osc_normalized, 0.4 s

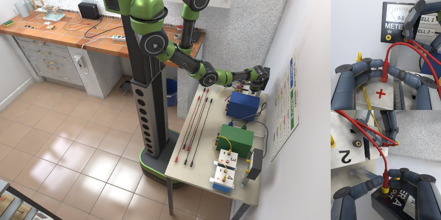R 496 338 175, -12 78 -61, -22 58 78, 7, tips 0 -12 128, 12 12 131, -12 11 130. L 436 374 124, 96 28 0, 28 -96 0, 7, tips 0 11 127, 12 -13 130, -12 -13 130. Base. Camera 531 -876 1180, -34 56 -76, 87 48 -4

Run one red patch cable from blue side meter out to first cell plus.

[0.002, 0.000, -0.001, 0.000, 0.000, 0.000, 0.78, 0.000, -0.024, 0.002, 0.000, 0.017, 0.002, 0.000, 0.017, 0.002, 0.002, -0.001, 0.001, 0.000, 0.000, 0.000, 0.70, 0.000, 0.033, 0.011, 0.000, -0.027, 0.004, 0.000, -0.028, 0.004, 0.000, 0.000, 0.000]
